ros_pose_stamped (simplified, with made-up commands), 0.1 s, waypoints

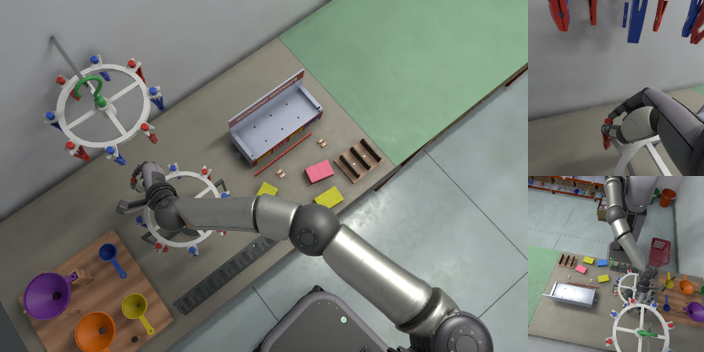R 736 41 171, 51 45 -73, 66 -75 0, 3, tips 13 29 105, 13 51 106, 6 37 57, -8 35 51. Base. Camera 331 9 1092, 21 -20 -96, -70 -72 0
pose: {position: {x: 0.7357, y: 0.0408, z: 0.1705}, orientation: {x: -0.871, y: -0.327, z: -0.343, w: 0.131}}
gripper: {position: 0.0029}
thumb: {thumb_x: 0.0129, thumb_y: 0.0285, thumb_z: 0.1045}
index: {index_x: 0.0134, index_y: 0.0510, index_z: 0.1058}
middle: {middle_x: 0.0056, middle_y: 0.0370, middle_z: 0.0570}
ring: {ring_x: -0.0082, ring_y: 0.0351, ring_z: 0.0509}
base: {forward: 0.0000, left: 0.0000, turn_left: 0.000}

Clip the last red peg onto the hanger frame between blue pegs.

pose: {position: {x: 0.7146, y: 0.0340, z: 0.1657}, orientation: {x: -0.874, y: -0.319, z: -0.344, w: 0.127}}
gripper: {position: 0.0006}
thumb: {thumb_x: 0.0128, thumb_y: 0.0341, thumb_z: 0.1027}
index: {index_x: 0.0141, index_y: 0.0455, index_z: 0.1043}
middle: {middle_x: 0.0055, middle_y: 0.0370, middle_z: 0.0573}
ring: {ring_x: -0.0081, ring_y: 0.0351, ring_z: 0.0508}
base: {forward: 0.0002, left: -0.0003, turn_left: 0.000}
